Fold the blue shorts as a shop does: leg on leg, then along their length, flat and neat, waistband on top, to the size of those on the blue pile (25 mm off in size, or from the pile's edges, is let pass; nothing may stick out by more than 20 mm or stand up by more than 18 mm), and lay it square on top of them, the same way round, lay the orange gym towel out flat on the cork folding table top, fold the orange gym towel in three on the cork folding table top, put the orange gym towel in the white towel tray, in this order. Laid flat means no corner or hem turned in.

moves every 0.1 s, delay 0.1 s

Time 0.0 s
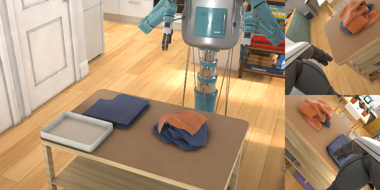C528 R539689773500600500471500404096t515488623i521606624m504606625e508680844 L641688724500600500529500596096t515512623i521394624m504394625e704676777

hold
B503501499
B510502498
B519504496
B528507494
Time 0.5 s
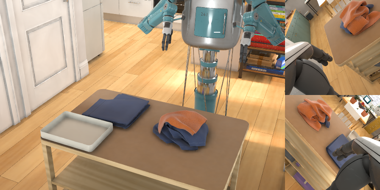C528 R539689771500600500471500404096t515488623i521606624m504606625e508680842 L640688722500600500529500596096t515512623i521394624m504394625e703676775

B537509492
B545511490
B552512489
B557514487
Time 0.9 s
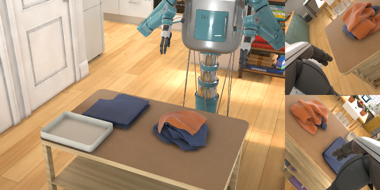C528 R535689755500600500468500405096t515488623i521606624m504606625e506680829 L635688703500600500532500595096t515512623i521394624m504394625e701676757

B561514486
B563515486
B565515486
B565515486
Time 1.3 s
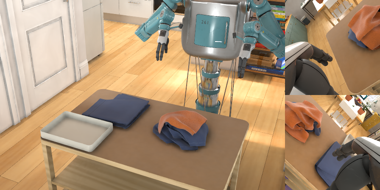C528 R529689730500600500464500407096t515488623i521606624m504606625e504680807 L627688674500600500535500593096t515512623i521394624m504394625e695676727

B563515486
B560514487
B556513488
B551512489
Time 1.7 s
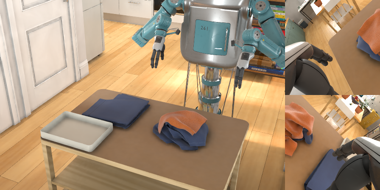C528 R522689705500600500461500408096t515488623i521606624m504606625e500680783 L618688646500600500539500592096t515512623i521394624m504394625e687676695

B544511490
B536509492
B528507494
B519504496
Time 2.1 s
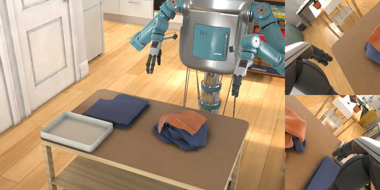C528 R517689689500600500458500409096t515488623i521606624m504606625e496680766 L611688627500600500542500591096t515512623i521394624m504394625e681676672

B509502498
hold
hold
hold
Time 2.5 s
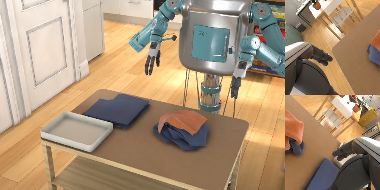C528 R516689686500600500458500409096t515488623i521606624m504606625e495680761 L609688623500600500542500591096t515512623i521394624m504394625e679676666

hold
hold
hold
R501501500
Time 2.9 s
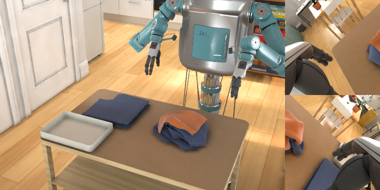C528 R516689686500600500458500409096t515488623i521606624m504606625e495680761 L609688623500600500542500591096t515512623i521394624m504394625e679676666

R503505498t500506501i500494501m500494500
R505511495t500511501i500489501m500488500
R508518492t500512501i500488501m500488500
R512524490t500512500i500488500m500488500
